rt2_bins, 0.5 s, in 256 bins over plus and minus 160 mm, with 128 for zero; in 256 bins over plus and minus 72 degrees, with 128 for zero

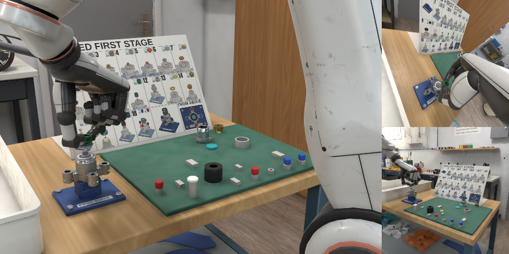R 614 45 119, 1 0 -100, 50 -87 0, 5, tips 24 47 154, 25 83 157, 9 63 91, -14 60 82, -31 59 74. Base. Camera -97 340 406, 75 -57 -32, -61 -79 0

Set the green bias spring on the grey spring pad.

0 134 130 118 128 128 128 255 128 128 128 128 128 128 128 128 128 128 128 128 128 128 128 128 128 128
